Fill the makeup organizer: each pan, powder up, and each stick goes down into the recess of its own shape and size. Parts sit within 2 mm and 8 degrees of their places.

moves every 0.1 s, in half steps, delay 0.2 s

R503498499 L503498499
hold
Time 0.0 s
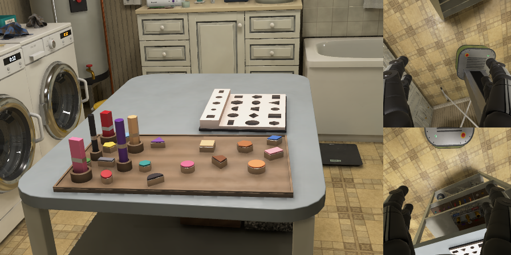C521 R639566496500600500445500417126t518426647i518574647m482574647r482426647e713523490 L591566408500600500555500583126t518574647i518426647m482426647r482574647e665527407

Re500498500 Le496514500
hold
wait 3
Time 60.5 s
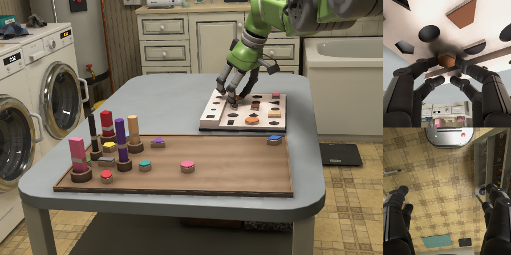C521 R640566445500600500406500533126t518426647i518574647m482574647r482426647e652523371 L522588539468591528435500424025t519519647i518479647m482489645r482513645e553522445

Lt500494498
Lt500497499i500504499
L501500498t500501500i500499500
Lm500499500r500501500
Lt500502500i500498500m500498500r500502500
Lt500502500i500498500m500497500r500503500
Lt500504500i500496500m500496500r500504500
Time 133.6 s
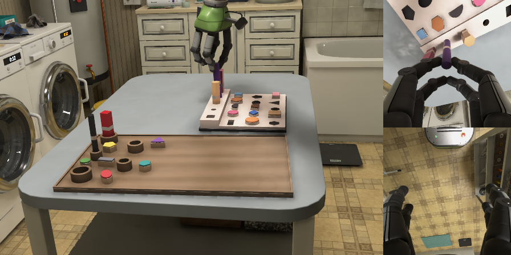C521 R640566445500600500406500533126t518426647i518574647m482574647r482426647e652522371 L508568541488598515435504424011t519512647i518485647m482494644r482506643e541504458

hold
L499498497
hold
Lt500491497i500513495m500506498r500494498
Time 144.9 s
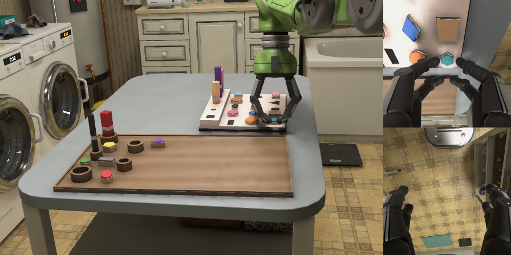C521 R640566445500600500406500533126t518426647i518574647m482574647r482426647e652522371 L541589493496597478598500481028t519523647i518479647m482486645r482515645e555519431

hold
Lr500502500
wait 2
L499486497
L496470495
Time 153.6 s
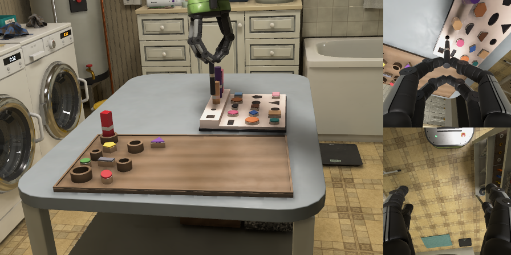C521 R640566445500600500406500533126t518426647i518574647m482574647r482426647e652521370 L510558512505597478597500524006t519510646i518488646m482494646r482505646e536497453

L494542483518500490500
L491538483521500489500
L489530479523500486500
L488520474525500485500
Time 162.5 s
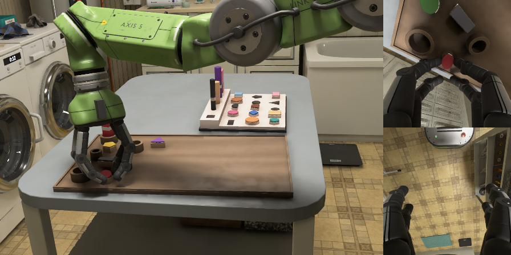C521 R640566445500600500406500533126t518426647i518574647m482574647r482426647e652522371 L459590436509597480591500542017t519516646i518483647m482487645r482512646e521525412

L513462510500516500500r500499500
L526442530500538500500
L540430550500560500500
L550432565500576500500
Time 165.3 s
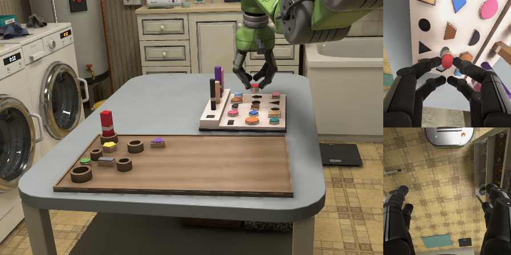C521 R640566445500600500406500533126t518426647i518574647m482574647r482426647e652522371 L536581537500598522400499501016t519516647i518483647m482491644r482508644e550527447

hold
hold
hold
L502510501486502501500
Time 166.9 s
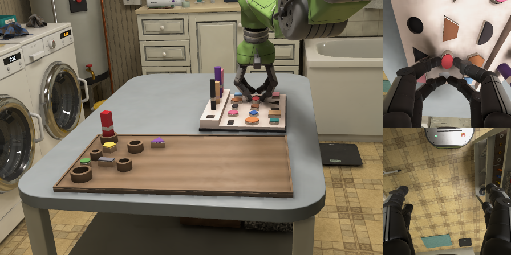C521 R640566445500600500406500533126t518426647i518574647m482574647r482426647e652522371 L537589539502598522401499510016t519516647i518483647m482491644r482508644e550526450

hold
Lt500495498i500507498
Lt500498499i500502499
Lt500501500i500499500m500499500r500501500
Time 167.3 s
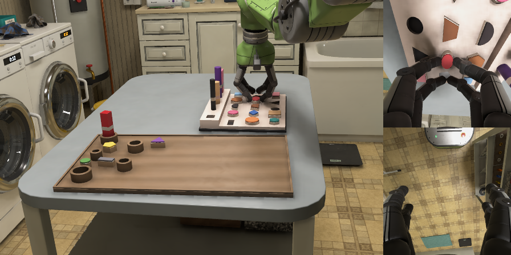C521 R640566445500600500406500533126t518426647i518574647m482574647r482426647e652522371 L537589539503597522401500510016t519516647i518483647m482491644r482508644e550527449

Lt500501500i500499500m500498500r500502500
Lt500502500i500498500m500497500r500503500
Lt500502500i500497500m500497500r500503500
Lt500504500i500495500m500496500r500504500
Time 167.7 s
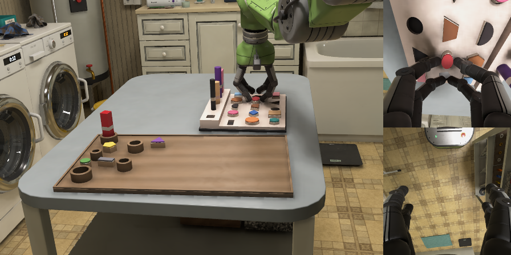C521 R640566445500600500406500533126t518426647i518574647m482574647r482426647e652522371 L537589539503597522401500510019t519518647i518482647m482490644r482509644e550527449

hold
Lt500502500i500496500
hold
Li500499500
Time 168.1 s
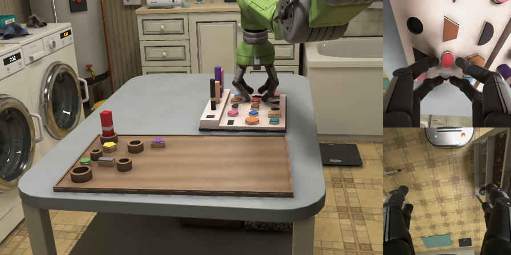C521 R640566445500600500406500533126t518426647i518574647m482574647r482426647e652522371 L537589539503597522401500510027t519521647i518478647m482486644r482513644e550527449

Li500501500
L502496497
hold
L502492497t500499500i500501500m500497501r500504501
L501478491502498501500i500501500m500496502r500506502
L496460479502494501500m500495502r500506502
L487446448504486500500
L478438417508476498500m500497501r500502501
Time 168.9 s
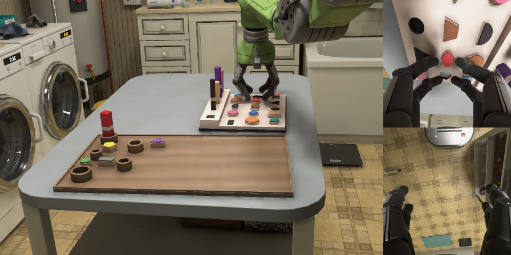C521 R640566445500600500406500533126t518426647i518574647m482574647r482426647e652522371 L537587538502597523400500510026t519521647i518478647m482484645r482516645e550527448

L465446391510468499500
L455456380512462500500r500501500
L440470382511458502500r500501500
L426478390508456502500
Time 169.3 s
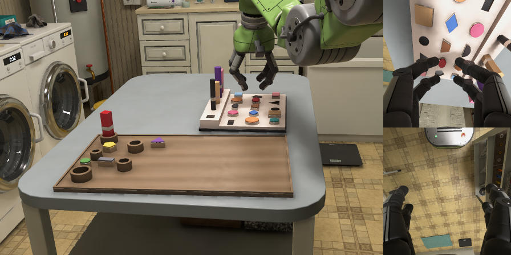C521 R640566445500600500406500533126t518426647i518574647m482574647r482426647e652522371 L532576524498596528400500494026t519520647i518479647m482480646r482520647e551534433

L410486402507454504500
L399494412507452504500
L391502417507448504500
L390506418507446504500
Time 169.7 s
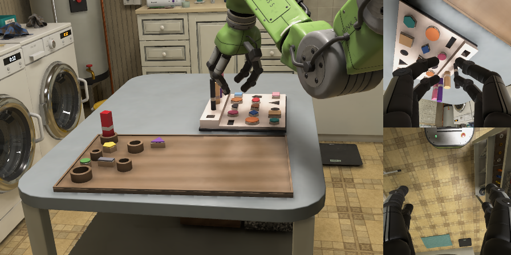C521 R640566444500600500406500533126t518426647i518574647m482574647r482426647e652522371 L517571501487593534407500464026t519520647i518479647m482479646r482521647e552540413

L393508418508446507500
L394512416507446509500
L395516414506446510500
L396520417506448510500
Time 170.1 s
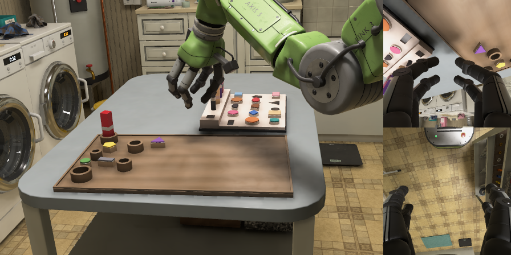C521 R640566445500600500406500533126t518426647i518574647m482574647r482426647e652522371 L494572485473591531426501433026t519520647i518479647m482479646r482521647e552542405

L393522422504454512500
L391526428503460511500
L401524439504468509500
L418524451502476508500
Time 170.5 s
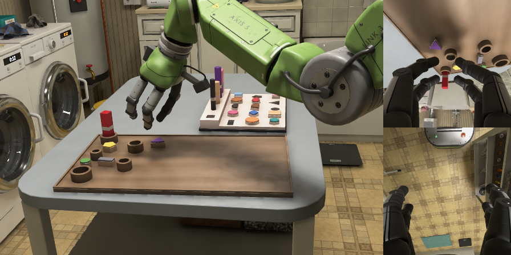C521 R640566445500600500406500533126t518426647i518574647m482574647r482426647e652522371 L472576468458588523454501411026t519520647i518479647m482479646r482521647e550544402

L442522465500484507500
L462518477500488504500
L482510487
L494502494
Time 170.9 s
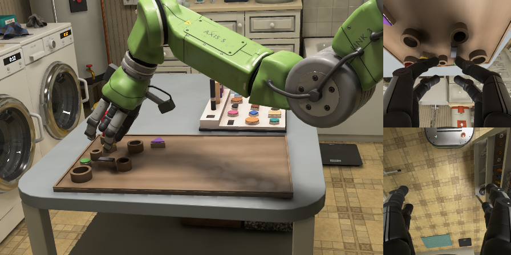C521 R640566445500600500406500533126t518426647i518574647m482574647r482426647e652522371 L454581458450585516470500404026t519520647i518479647m482479646r482521647e546544402

hold
hold
L501510498t500499500i500501500m500501500r500498500
L499518497t500495498i500507498m500506498r500493498
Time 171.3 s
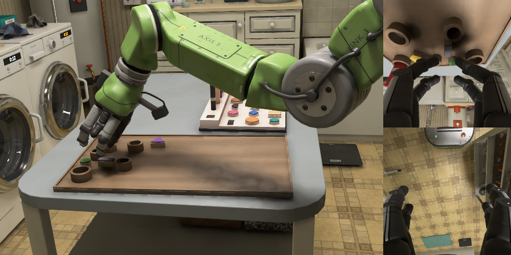C521 R640566445500600500406500533126t518426647i518574647m482574647r482426647e652522371 L452583456449585514473500404026t519520647i518479647m482479646r482521647e545544403

L502518497t500498500i500502500m500502500r500498500
L501510498t500498500i500502500m500502500r500498500
L502510497t500496499i500505498m500505498r500495498
L501510498t500501501i500500501m500499501r500501501
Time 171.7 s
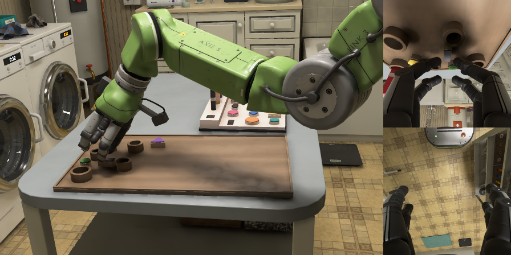C521 R640566445500600500406500533126t518426647i518574647m482574647r482426647e652522371 L452586456449585514473500404019t519518646i518482646m482482646r482517646e545545403

L502510497t500502501m500498501r500502501
L501506498
Li500499500
L501500498r500501500
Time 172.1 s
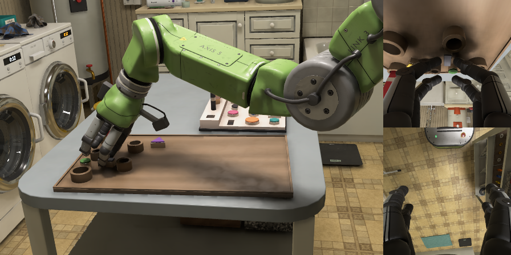C521 R640566445500600500406500533126t518426647i518574647m482574647r482426647e652522371 L452588456449585514473500404019t519518647i518482647m482482646r482517647e545545402

hold
hold
Lt500497500i500503500m500502500r500497500
Lt500494500i500505500m500505500r500495500
Lr500495500
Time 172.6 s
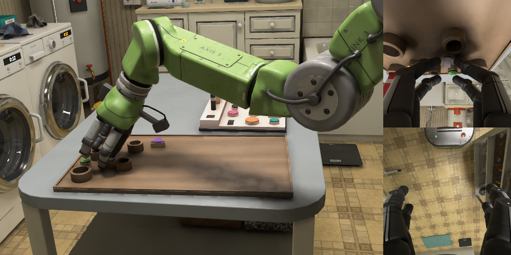C521 R640566445500600500406500533126t518426647i518574647m482574647r482426647e652522371 L452589456449585514473500404020t519518647i518482646m482482646r482518647e545545402

Lt500494500i500505500m500505500r500495500
Lt500497500i500505500m500505500r500495500
Lt500500499i500500499m500505500r500495500
Lt500500499i500500499m500505500r500495500
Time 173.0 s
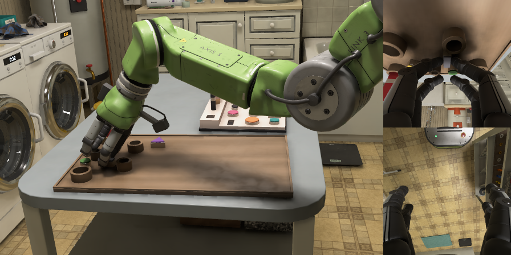C521 R640566445500600500406500533126t518426647i518574647m482574647r482426647e652522371 L452589456449585514473500404011t519513647i518486647m482487647r482513647e545545402

Lm500505500r500495500
Lm500505500r500495500
Lt500497499i500505498m500503498r500496498
L501494498t500494498i500509497m500506496r500493496
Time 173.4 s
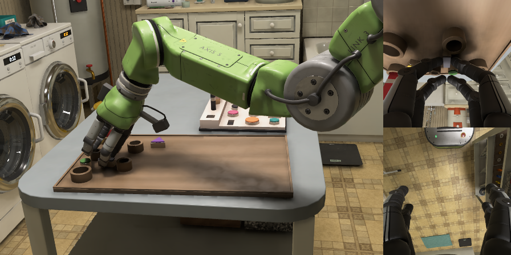C521 R640566445500600500406500533126t518426647i518574647m482574647r482426647e652522371 L452589456449585514473500404012t519513647i518485647m482492647r482508647e545545402

L504478498i500508497
L505462499t500494498i500508498m500507497
L518454501
L533456503
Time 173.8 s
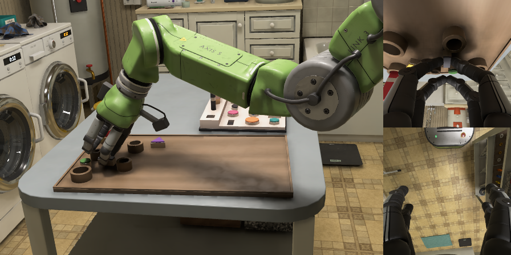C521 R640566445500600500406500533126t518426647i518574647m482574647r482426647e652522371 L452587456449585514473500404009t519512647i518487646m482493646r482506646e545545402

L560476508
L581496513500498500500
L585516514
L573528511
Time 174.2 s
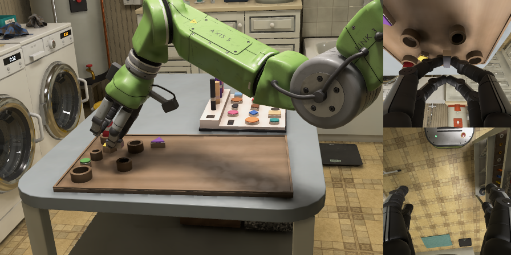C521 R640566445500600500406500533126t518426647i518574647m482574647r482426647e652522371 L458580458449585514473500404009t519512647i518487647m482494646r482506646e549544401

L547532507
L524532503
L510524499
L504518498
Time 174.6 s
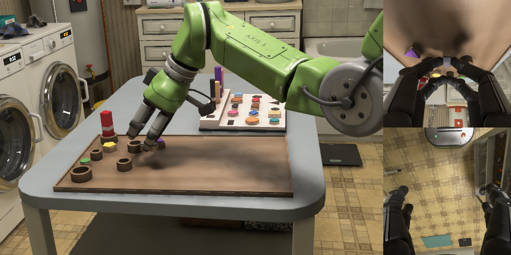C521 R640566445500600500406500533126t518426647i518574647m482574647r482426647e652522371 L473584460448585514474500403009t519512647i518487647m482494646r482506646e556546396

L501510498
L501504498
L501500498
hold
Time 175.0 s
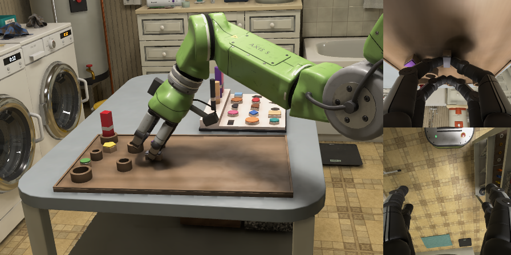C521 R640566445500600500406500533126t518426647i518574647m482574647r482426647e652522371 L474589461449585514474500403009t519512647i518487647m482494646r482506646e557547395

hold
Lt500496498i500506498m500505498r500495498
Lt500499499i500502499m500502499r500498499
Lt500501500i500499500m500499500r500501500
Lt500501500m500499500r500501500
Lt500502500i500498500m500498500r500502500
Lt500502500i500497500m500497500r500503500
Lt500505500i500494500m500492500r500507500
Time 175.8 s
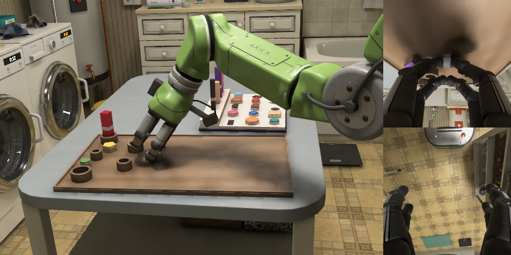C521 R640566445500600500406500533126t518426647i518574647m482574647r482426647e652522371 L474589461449585514474500403012t519513647i518485647m482492646r482507646e557547395

Lt500510500i500490500m500486500r500515500
Lt500513500i500487500m500483501r500518501
Lt500509500i500491500
Li500496500
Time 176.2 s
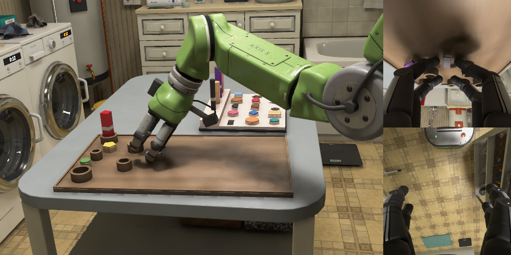C521 R640566445500600500406500533126t518426647i518574647m482574647r482426647e652522371 L474589461449585514474500403028t519521647i518478647m482482646r482517646e557547395

Lm500497500r500503500
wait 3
L501496498
L501492498
L502478497500502500500
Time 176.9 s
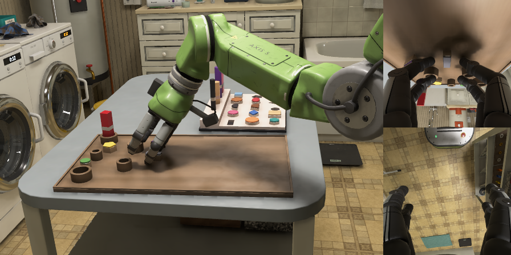C521 R640566445500600500406500533126t518426647i518574647m482574647r482426647e652522371 L474589461449585514474500403040t519528647i518471647m482472647r482528647e557547395

L502460497500506500500
L501444498501520498500
L500436500499538497500
L500448500498558496500
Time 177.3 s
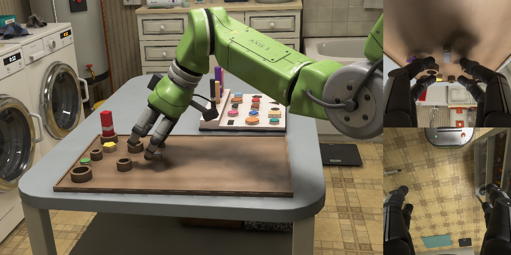C521 R640566445500600500406500533126t518426647i518574647m482574647r482426647e652522371 L474585460449585514472500404040t519528647i518471647m482472647r482528647e557546395

L500466500498572496500
L500482500496582495500
L502490501496586495500
L503496502495586497500
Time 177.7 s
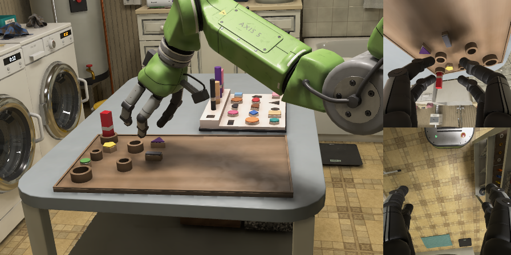C521 R640566445500600500406500533126t518426647i518574647m482574647r482426647e652522371 L475575461460586531439500421040t519528647i518471647m482472647r482528647e556544395

L504502500495586497500
L505506499495584497500
L505512499494582499500
L505520499496574500500
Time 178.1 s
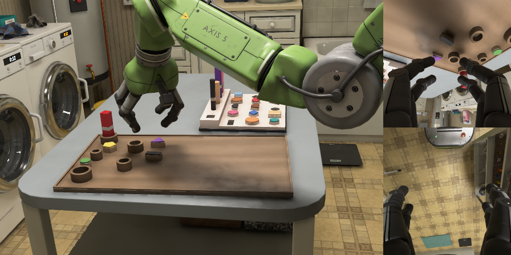C521 R640566445500600500406500533126t518426647i518574647m482574647r482426647e652522371 L476574462486589544404499471040t519528647i518471647m482472647r482528647e548542398

L507528497496562500500
L505532496497544501500
L504530498499528502500
L504518498499512502500
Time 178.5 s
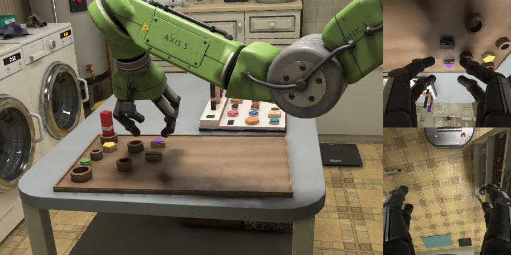C521 R640566445500600500406500533126t518426647i518574647m482574647r482426647e652522371 L477579462510590542403500524040t519528647i518471647m482472647r482528647e538540402

L504506498
L501498498500500500500
hold
hold
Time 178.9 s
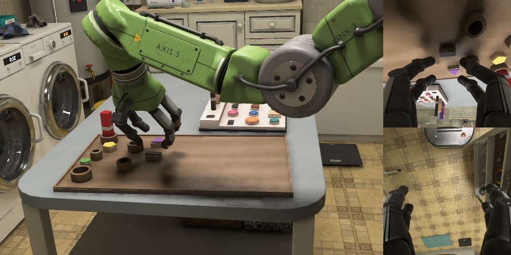C521 R640566445500600500406500533126t518426647i518574647m482574647r482426647e652522371 L478583462515591540407500536040t519528647i518471647m482472647r482528647e536540403

L501510498500498500500
L503518499
L503516499500498500500
L501510498
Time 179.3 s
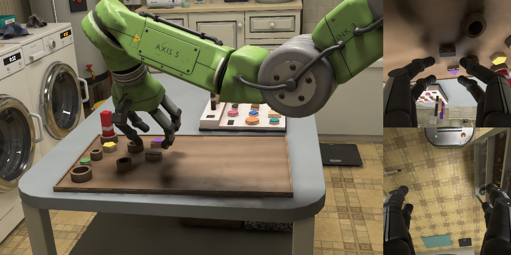C521 R640566445500600500406500533126t518426647i518574647m482574647r482426647e652522371 L478584462515591540407500536040t519528647i518471647m482472647r482528647e536540403

L501510498
L501512498
L502510497
L502508497
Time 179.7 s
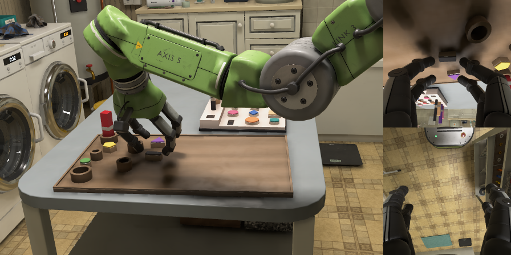C521 R640566445500600500406500533126t518426647i518574647m482574647r482426647e652522371 L478587462515591540406500535040t519528647i518471647m482472647r482528647e537541403

hold
hold
hold
Lt500494500i500506500m500506500r500494500
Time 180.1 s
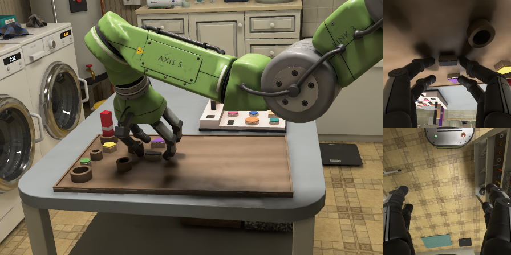C521 R640566445500600500406500533126t518426647i518574647m482574647r482426647e652522371 L478589462515591540406500535040t519528647i518471647m482472647r482528647e537542403

Lt500490500i500511500m500510500
Lt500495500i500506500m500505500r500494500
Lt500498500i500501500m500505500r500494500
Lt500497499i500505498m500503499r500497499
Lt500493498i500510497m500508498r500493498
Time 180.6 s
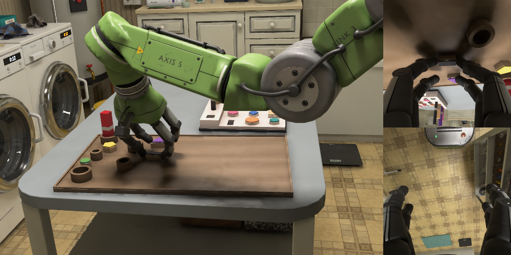C521 R640566445500600500406500533126t518426647i518574647m482574647r482426647e652522371 L478589462515591540406500535029t519522647i518477647m482478647r482523647e537542403

L503490499500498500500t500493498
L505472503500494500500i500510497m500505498r500495498
L513456513500478500500t500493498r500498499
L527446525500458500500e537504492
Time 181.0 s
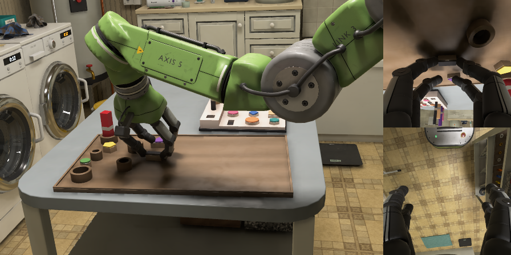C521 R640566445500600500406500533126t518426647i518574647m482574647r482426647e652522371 L478589462515591540406500535028t519522647i518478647m482485645r482516645e537542403

L542452539500440500500e554510488
L554462551500428500500e559510487
L561478562500422500500e556506489
L569492572500420500500e545506494
